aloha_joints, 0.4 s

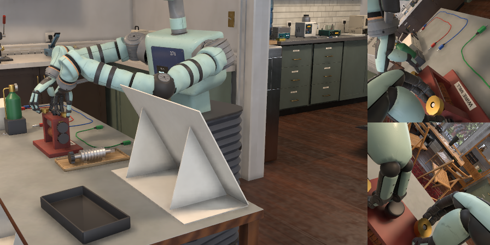R joints 73 49 -51 102 80 -105 99, 576 -134 136, -1 1 -100, 100 -8 -1, 31, tips 13 17 104, 17 61 105, 3 61 105. L joints 79 20 -39 63 113 -98 -13, 561 -27 136, 0 1 -100, 2 100 1, 31, tips 12 -17 104, 18 -61 105, 4 -61 105. Torso joints 213. Base. Camera 1356 1342 496, -68 -68 -25, -71 71 0
[1.383, 0.352, -0.674, 1.106, 1.965, -1.713, -0.223, 0.39, 0.012, -0.017, 0.104, 0.018, -0.061, 0.105, 0.004, -0.061, 0.105, 1.271, 0.853, -0.891, 1.776, 1.394, -1.827, 1.720, 0.39, 0.013, 0.017, 0.104, 0.017, 0.061, 0.105, 0.003, 0.061, 0.105, 0.213, 0.000, 0.000, 0.000]

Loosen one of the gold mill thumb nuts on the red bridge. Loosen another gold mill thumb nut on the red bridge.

[1.474, 0.270, -0.651, 0.857, 2.166, -1.925, -0.522, 0.39, 0.012, -0.017, 0.104, 0.018, -0.061, 0.105, 0.004, -0.061, 0.106, 1.352, 0.795, -0.967, 1.740, 1.493, -2.110, 2.186, 0.38, 0.013, 0.018, 0.104, 0.017, 0.061, 0.105, 0.003, 0.061, 0.105, 0.212, 0.000, 0.000, 0.000]
